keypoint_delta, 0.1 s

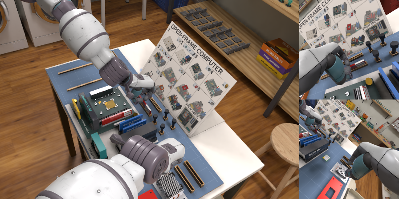R 100 743 385, 0 100 0, 73 0 68, 10, tips 21 36 154, 24 79 154, 9 54 93. L 41 885 778, 4 100 4, -80 5 -60, 0, tips 24 -46 133, 27 -68 136, 9 -54 86. Camera 926, 6 75 66, 100 -8 0

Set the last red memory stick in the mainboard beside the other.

R500500500504500503497500497t500500500i500499500m500500499 L500499500t501493497i501507496m500500497
